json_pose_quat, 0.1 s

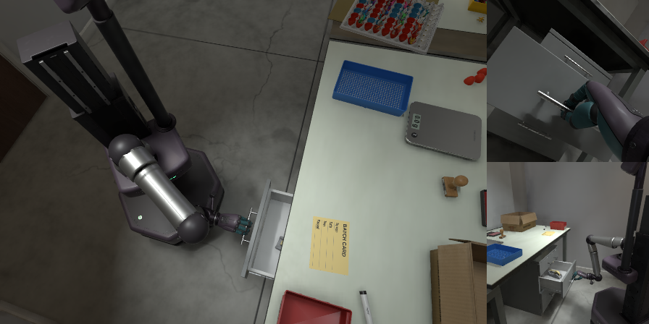R 398 270 51, 49 58 -65, 46 46 76, 0, tips 16 40 124, 22 51 126, 7 46 124, -12 50 121, -28 56 109. Camera 648 192 1278, -39 15 -91, 48 88 -6
{"arm": {"position": [0.398, 0.270, 0.051], "rotation": [0.133, 0.335, 0.845, 0.394], "gripper": 0.000, "thumb": [0.016, 0.040, 0.124], "index": [0.022, 0.051, 0.126], "middle": [0.007, 0.046, 0.124], "ring": [-0.012, 0.050, 0.121], "little": [-0.028, 0.056, 0.109]}}

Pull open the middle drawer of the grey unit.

{"arm": {"position": [0.348, 0.222, 0.050], "rotation": [0.112, 0.331, 0.851, 0.392], "thumb": [0.020, 0.075, 0.105], "index": [0.018, 0.028, 0.114], "middle": [0.005, 0.038, 0.119], "ring": [-0.012, 0.048, 0.120], "little": [-0.027, 0.053, 0.108]}}
